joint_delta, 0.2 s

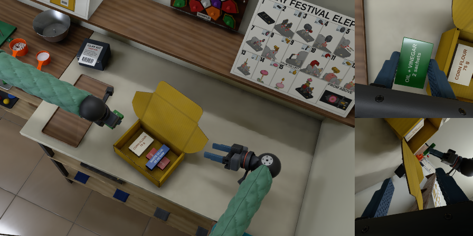R joints 34 29 -17 66 102 -101 124, 834 -309 167, -20 91 -36, -85 2 52, 66. L joints 64 38 -92 109 41 -76 81, 725 81 116, 38 1 -93, 2 -100 0, 44. Torso joints 847. Camera 350 -406 1281, 41 22 -89, 60 -80 8

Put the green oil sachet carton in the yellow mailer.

R500500500501500500500500 L505436497468502486500494
